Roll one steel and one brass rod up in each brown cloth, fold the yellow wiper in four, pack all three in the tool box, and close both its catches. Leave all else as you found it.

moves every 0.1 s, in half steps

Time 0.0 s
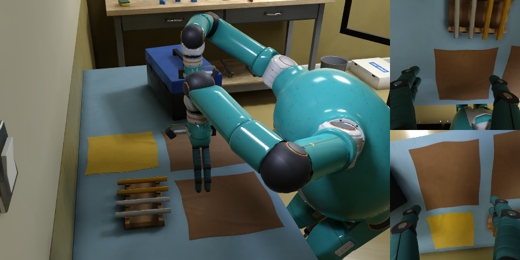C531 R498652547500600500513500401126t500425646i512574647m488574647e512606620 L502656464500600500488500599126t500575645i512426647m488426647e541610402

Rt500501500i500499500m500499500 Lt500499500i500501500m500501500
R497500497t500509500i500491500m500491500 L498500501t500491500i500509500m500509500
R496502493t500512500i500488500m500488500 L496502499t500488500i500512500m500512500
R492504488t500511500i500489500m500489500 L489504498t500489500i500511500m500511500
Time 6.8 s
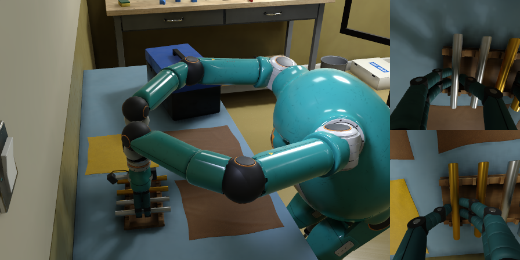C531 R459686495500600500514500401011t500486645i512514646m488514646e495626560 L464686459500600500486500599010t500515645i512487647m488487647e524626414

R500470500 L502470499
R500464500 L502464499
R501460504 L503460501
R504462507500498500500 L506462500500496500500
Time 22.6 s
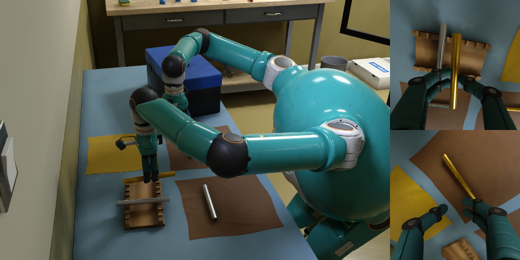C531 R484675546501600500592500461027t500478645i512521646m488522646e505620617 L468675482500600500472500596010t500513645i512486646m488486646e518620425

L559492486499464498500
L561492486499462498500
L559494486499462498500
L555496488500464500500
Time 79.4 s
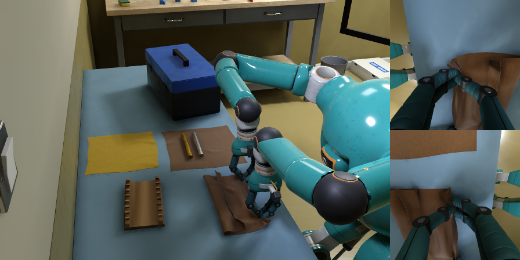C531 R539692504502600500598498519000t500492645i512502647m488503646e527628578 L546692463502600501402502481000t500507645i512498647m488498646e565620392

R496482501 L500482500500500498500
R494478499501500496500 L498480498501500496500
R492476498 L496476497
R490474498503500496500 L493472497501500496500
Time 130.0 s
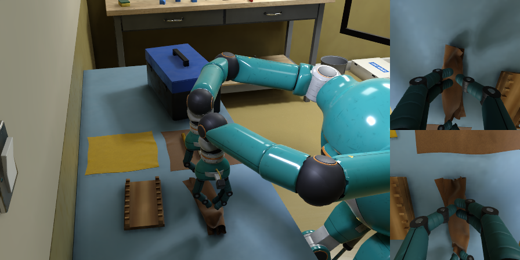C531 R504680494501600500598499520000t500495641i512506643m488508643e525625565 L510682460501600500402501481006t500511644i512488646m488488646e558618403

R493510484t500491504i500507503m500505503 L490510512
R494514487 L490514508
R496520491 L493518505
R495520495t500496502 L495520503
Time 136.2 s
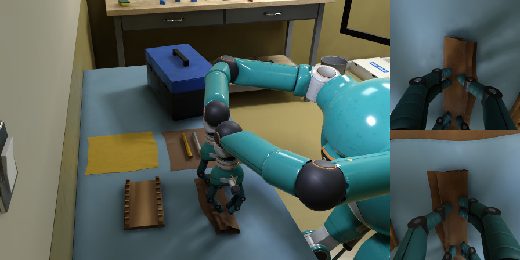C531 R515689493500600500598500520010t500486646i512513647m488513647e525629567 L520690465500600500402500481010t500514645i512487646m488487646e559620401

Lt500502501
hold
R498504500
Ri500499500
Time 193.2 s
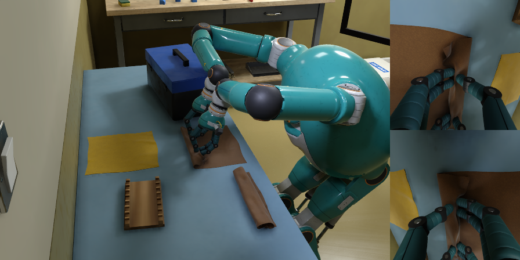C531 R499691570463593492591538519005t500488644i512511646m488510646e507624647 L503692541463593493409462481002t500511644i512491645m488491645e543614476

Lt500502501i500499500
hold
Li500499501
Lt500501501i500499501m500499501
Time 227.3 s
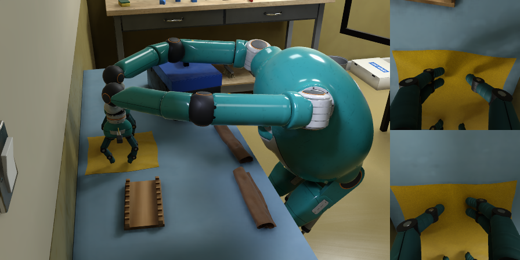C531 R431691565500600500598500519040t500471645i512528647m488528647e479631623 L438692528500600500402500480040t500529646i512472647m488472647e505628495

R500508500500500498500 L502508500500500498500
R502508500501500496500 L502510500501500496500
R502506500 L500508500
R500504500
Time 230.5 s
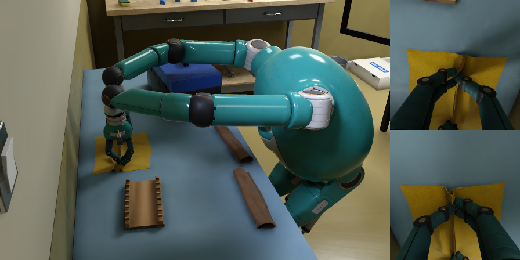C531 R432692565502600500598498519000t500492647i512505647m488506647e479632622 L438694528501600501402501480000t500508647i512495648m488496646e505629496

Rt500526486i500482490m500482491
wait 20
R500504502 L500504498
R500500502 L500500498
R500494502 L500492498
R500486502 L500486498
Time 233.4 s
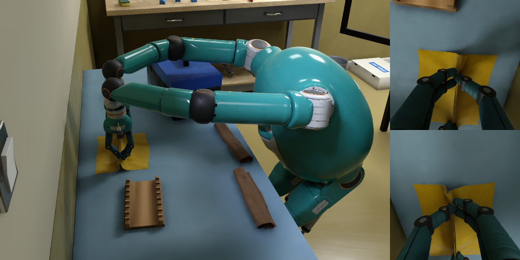C531 R432686565500600500598500520000t500493646i512505647m488506647e479629623 L438687528501600500402501480000t500507647i512495648m488496646e505626495

R502468502 L500468500500500502500
R502468502 L502468498
R502468500 L504468499
R502468500 L504468499
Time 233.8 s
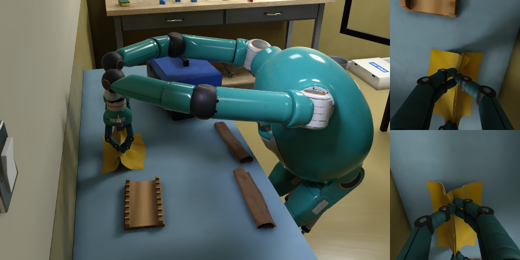C531 R432679565500600500598500520000t500493646i512505647m488506647e479626623 L439680528500600500402500481000t500507647i512495648m488496646e506622495

R503468503 L504468499
R503470503500500502500 L504468499
R506470501 L506468499500500502500
R508470502500500502500e504476509 L508470502e504488493
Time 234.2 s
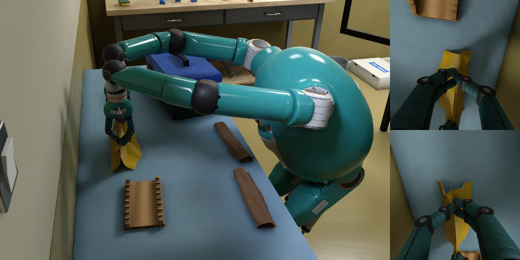C531 R433672565499600500598501520000t500493646i512505647m488506647e480623623 L440673528499600500402499481000t500507647i512495648m488496646e507619494

R510470502499500504500 L510470500499500504500e508472490
R511470504501500504500 L512472501
R511472504499502504500 L514472503499500504500
R511476504499502504500 L514476503499500504500
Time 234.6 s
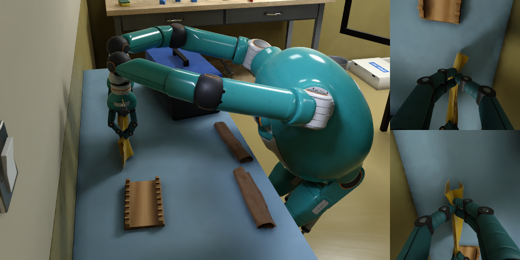C531 R436666566496600499598504519000t500493646i512505647m488506647e481618626 L442667529496600500402496481000t500507647i512495648m488496646e509613492

R510480502499500504500 L510478500499498504500
R508482502 L508482500
R506486501500500502500 L506486499500500502500
R504488501 L506488499
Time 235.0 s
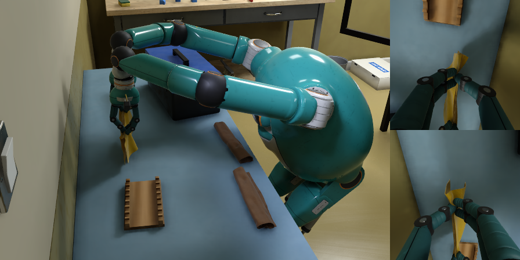C531 R437662566494600499598506519000t500493646i512505647m488506647e481616628 L444664529494600499402494480000t500507647i512495648m488496646e510611490

R504492501500500502500 L504492501500500502500
R502496502 L502494500
R500498502
hold
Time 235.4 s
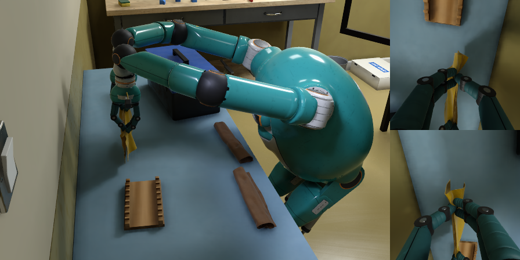C531 R438661566493600498598507519000t500493646i512505647m488506647e481616629 L444663529493600499402493480000t500507647i512495648m488496646e511610489

hold
hold
hold
hold
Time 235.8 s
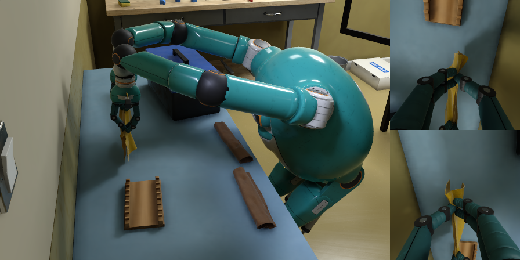C531 R438661566493600498598507519000t500493646i512505647m488506647e481615629 L444663529493600499402493480000t500507647i512495648m488496646e511610489

hold
hold
hold
hold
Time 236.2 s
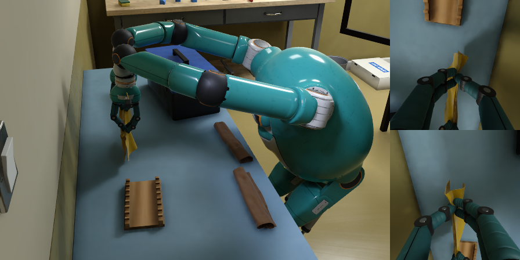C531 R438661566493600498598507519000t500493646i512505647m488506647e481615629 L444663529493600499402493480000t500507647i512495648m488496646e511610489

hold
hold
hold
hold
hold
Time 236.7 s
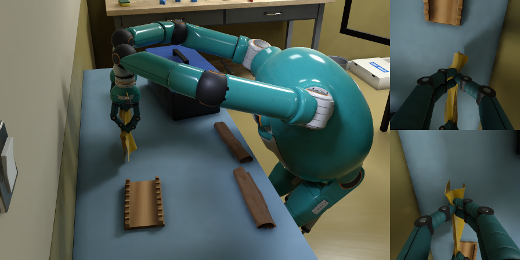C531 R438661566493600498598507519000t500493646i512505647m488506647e481615629 L444663529493600499402493480000t500507647i512495648m488496646e511610489

hold
hold
hold
hold
hold
hold
hold
hold
hold
hold
hold
hold
Li500518490
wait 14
R500500500 L500502498
R500500498502500502500 L501502496500500502500
R503502495501500504500 L504502493499500504500
R504502493499500504500 L504502491499500504500
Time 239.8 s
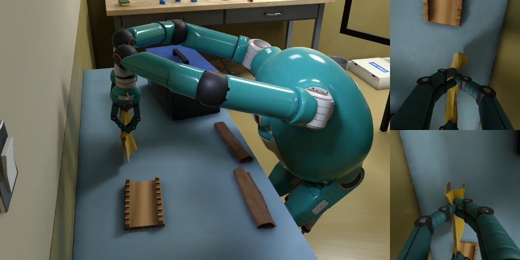C531 R438661566492600499598508520000t500493646i512505647m488506647e482615629 L444663529492600499402492480000t500507646i512495647m488496646e511609487

R504502491499500506500 L504502489499500506500
R502502490499500506500 L503502488499500506500
R504502489498500508500 L505502487498500508500
R505502485498500508500 L506502483498500508500
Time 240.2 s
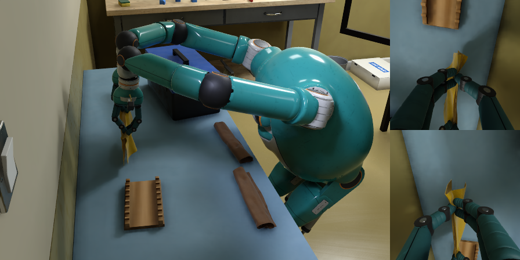C531 R439662563488599498597513520000t500493646i512505647m488506647e482615629 L445663527487599498403487481000t500507646i512495647m488496646e513609483

R508502483498500510500 L508502481498500510500
R508504483498500510500 L508504481498500510500
R511508486497500512500 L512510484498500510500
R514514491497500512500 L515516489496498509500
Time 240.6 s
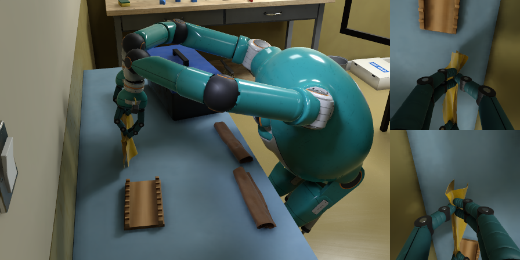C531 R440662560481598496596519519000t500493646i512505647m488506647e482615630 L446663523481598497404481481000t500507646i512495647m488496646e516608477

R519518496498500510500 L520520494497498512500
R522522501498500510500 L523520499498500510500
R524522501498500510500e504496521 L527522500498500510500
R526522504498500510500e502500519 L526522502498500510500
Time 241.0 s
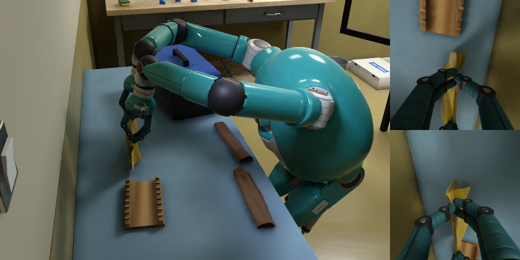C531 R444666559473596494594527519000t500493646i512504647m488506647e482615634 L451667523474596495406473481000t500507646i512495647m488496646e519608471

R525520505498500508500e502502519 L526522502498500508500
R525522505498500508500 L526522504498500508500
R527520506498502508500 L526520504498500508500
R527520506498502508500 L528518504498500508500
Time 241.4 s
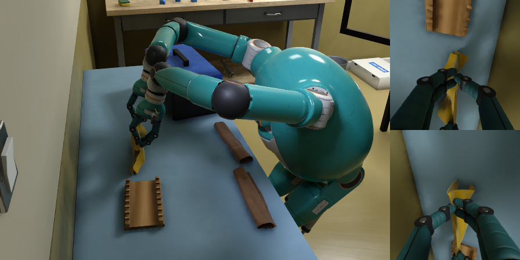C531 R450671560466594493592534518000t500493646i512504647m488506647e482616638 L457672523466594494408466482000t500507646i512495647m488496646e522608468

R527520506498500508500 L528520504498500508500
R527520506498500508500 L528520504498500508500
R527518506500500508500 L528520504498500508500
R527518506500500508500 L528520504498500508500
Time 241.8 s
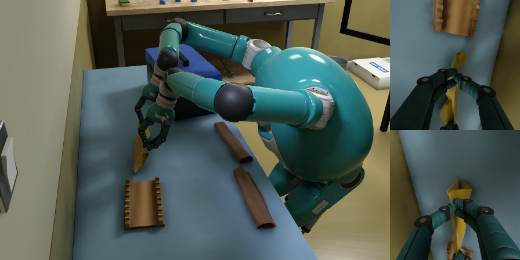C531 R456674561461592492590540518000t500493646i512504647m488506647e483617640 L462676525460592493410460482000t500507646i512495647m488496646e523608465

R527518506498500508500 L528518504498498508500
R527518506498500508500 L527518506498498508500
R529518506498500510500 L527518506498500510500
R529518506498500510500 L528516504498500510500e502498498
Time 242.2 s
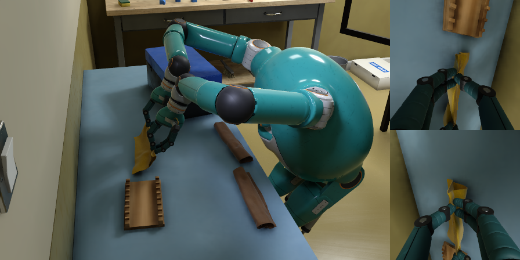C531 R461677562455589491587545517000t500493646i512504647m488506647e483618642 L467679526455589491413455482000t500507646i512495647m488496646e524609464

R527518506498500508500 L528516504498500510500e502496500
R527516506498500508500 L528516504498500510500
R527516506498500508500 L528516504498500508500
R527514506498500508500 L528516504497500505500
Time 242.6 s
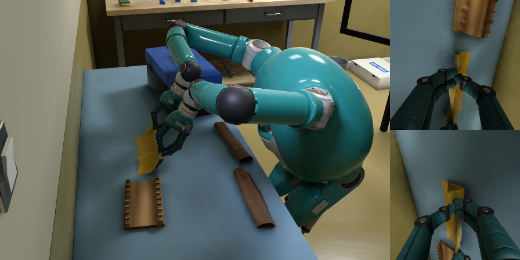C531 R467681564450586490584552517000t500493646i512504647m488506647e482620642 L473682527449585490416448483000t500507646i512495647m488496646e524609464

R527512506498500508500 L527514506497500505500
R525512505499500506500e500496492 L525510505499500506500
R523510505501500506500e498496489 L522508503499500506500
R522508505501500506500 L522510503499500506500
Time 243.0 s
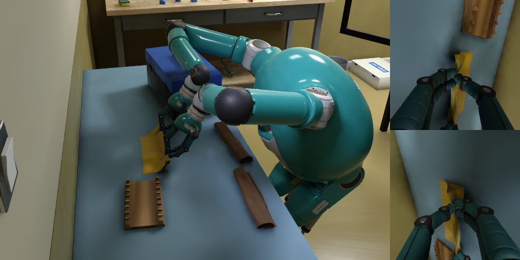C531 R473684565444582489581557516000t500494646i512504647m488506647e482620641 L479685528445583489419444484000t500507646i512495647m488496646e523610465

R522508505499502504500 L520510504499500506500
R519508506499502504500 L520510504499500504500
R516506503499500504500 L516506501499500504500
R516506503 L516506501
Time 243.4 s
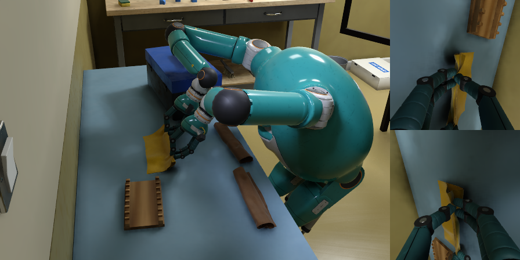C531 R476685566442581489579559516000t500494646i512504647m488506647e481621639 L483687529442581489421441484000t500507646i512495647m488496646e521611466

R514506503500500502500 L512506501500500502500
R512506503499500504500 L512504501
R508504502 L510504502500498502500
R505502503 L508504502
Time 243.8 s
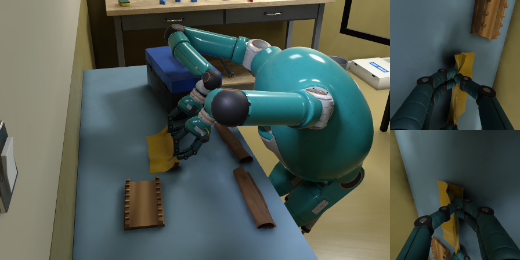C531 R479686566440579488578561515000t500494646i512504647m488506647e481622638 L486688529440580489422439484000t500507646i512495647m488496646e520612467

R505502503 L504502501498500502500
R504502501500500502500 L504502499
hold
hold
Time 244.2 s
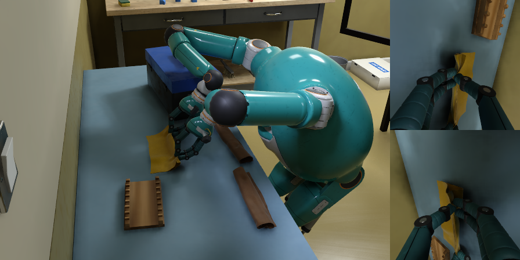C531 R480687566440579488577562515000t500494646i512504647m488506647e481622637 L487688529440579488423439485000t500507646i512495647m488496646e520613467

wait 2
Rt500521488i500486492m500485492 Lt500480488i500515492m500513493
Rt500508494i500497496m500495496 Lt500492494i500504496m500503497
Rt500493498i500509499m500507499 Lt500507498i500491498m500491499
Rt500487500i500513501m500511500 Lt500512499i500487499m500487500
Rt500486501i500514502m500512501 Lt500514501i500486501m500486501
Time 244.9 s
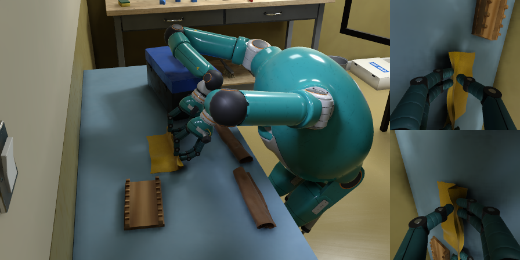C531 R480687566440579488577562515010t500486645i512513646m488513646e481622637 L487688529440579488423439485010t500514645i512487646m488487646e520613467

Rt500491501i500508501m500508501 Lt500509501i500491501m500491501
Rt500497500i500503500m500503500 Lt500503501i500497501m500497501
hold
R502500500 Lt500499500
L500498502
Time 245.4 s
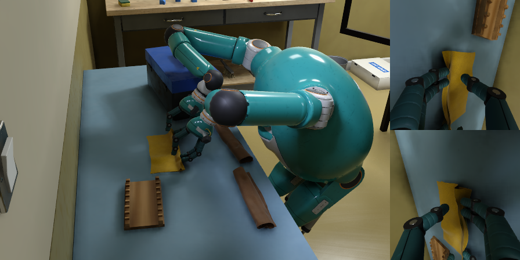C531 R480687567440579488577562515021t500480645i512518647m488518646e481622637 L487688529440579488423439485021t500520646i512481647m488482647e520613467

R502498500 L502498502
R504498501 L504498501
R506498501 L506498501
R508496500 L508496502
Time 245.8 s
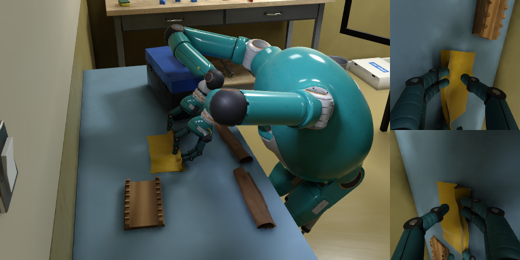C531 R481686567440579488577562515021t500480645i512518647m488518646e481622637 L487688530440579488423439484020t500519646i512482647m488482647e520612467

R506496499 L508496502e501490504
R504498501
hold
hold
hold
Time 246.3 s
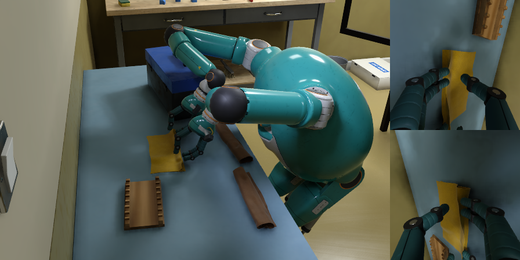C531 R482686567440579488577562515021t500480645i512518647m488518646e481622637 L488687530440579488423439485020t500519646i512482647m488482647e520611468

R506494501500500498500 L508496502500500498500
R516488503501500494500 L516488503501500494500
R525478505503500488500 L526476504502500490500
R530470504503500484500 L530470504503500486500
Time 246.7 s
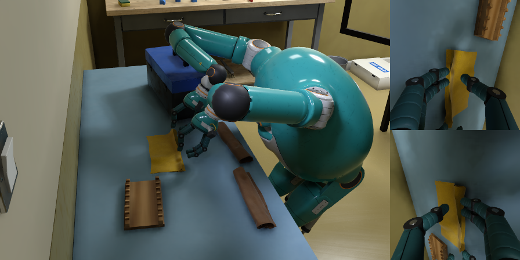C531 R486682568444582489581557516021t500480645i512518647m488518646e481620637 L492684530444582489419443484020t500519646i512482647m488482647e521609467

R522462503504500480500 L522464505504500480500
R508460502505500475500 L510460502505500475500
R500460500506500473500 L500460502506500473500
R496462499506500473500 L496462501506500473500e523478487
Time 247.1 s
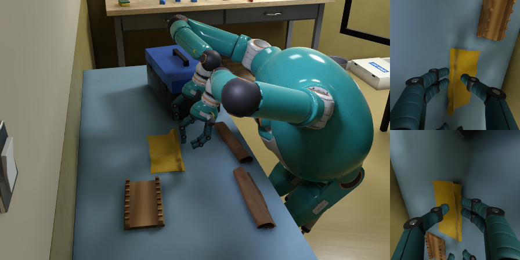C531 R488674568460591492589541518021t500480645i512518647m488518646e484614641 L495676531460591492411459482020t500519646i512482647m488482647e526604464

R488468497506500473500 L488468497506500473500
R478474497506500473500 L480474496506500473500
R474478496504500472500 L474478496506500473500
R474482496504500474500e502496500 L475480495505500475500
